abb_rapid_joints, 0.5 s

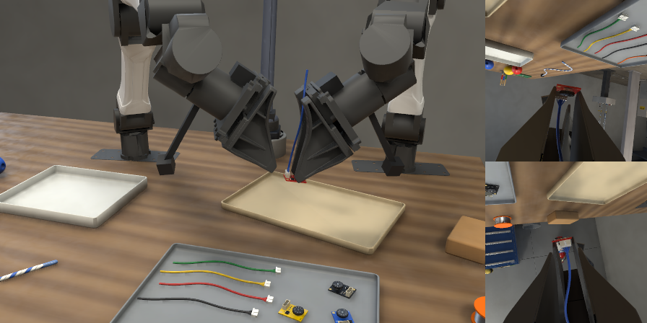R joints 30 35 64 59 38 -62, 425 36 994, -18 80 -57, -97 -22 0, 25. L joints 17 9 105 32 45 -46, 419 85 977, 17 -79 -58, 98 21 0, 21. Camera 1023 81 1229, -92 -12 -36, -13 99 0
T_ROB_R: MoveAbsJ [29.8,34.8,63.7,58.7,37.9,-62.0], vmax, fine, tool0;
T_ROB_R: g_MoveTo 25.2;
T_ROB_L: MoveAbsJ [17.3,8.6,105.0,31.8,45.0,-46.0], vmax, fine, tool0;
T_ROB_L: g_MoveTo 20.7;

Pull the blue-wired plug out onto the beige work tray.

T_ROB_R: MoveAbsJ [31.8,34.8,63.8,55.7,40.2,-60.1], vmax, fine, tool0;
T_ROB_L: MoveAbsJ [17.8,8.6,105.0,29.6,44.2,-46.0], vmax, fine, tool0;
T_ROB_L: g_MoveTo 10.7;
